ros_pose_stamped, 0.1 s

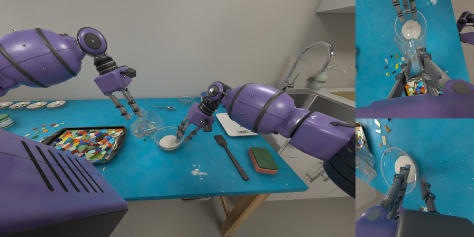R 509 312 60, -31 38 -87, 55 -68 -49, 36. L 379 471 187, 19 -23 -95, -77 -63 0, 21. Camera 192 59 439, 61 55 -57, 67 -74 0
right_pose: {position: {x: 0.5086, y: 0.3121, z: 0.0601}, orientation: {x: -0.912, y: -0.322, z: 0.086, w: 0.241}}
right_gripper: {position: 0.0358}
left_pose: {position: {x: 0.3794, y: 0.4709, z: 0.1874}, orientation: {x: 0.893, y: -0.424, z: 0.140, w: 0.065}}
left_gripper: {position: 0.0210}

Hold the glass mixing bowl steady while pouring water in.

right_pose: {position: {x: 0.5085, y: 0.3118, z: 0.0604}, orientation: {x: -0.912, y: -0.322, z: 0.085, w: 0.241}}
right_gripper: {position: 0.0000}
left_pose: {position: {x: 0.3793, y: 0.4709, z: 0.1883}, orientation: {x: 0.892, y: -0.424, z: 0.141, w: 0.066}}
left_gripper: {position: 0.0000}
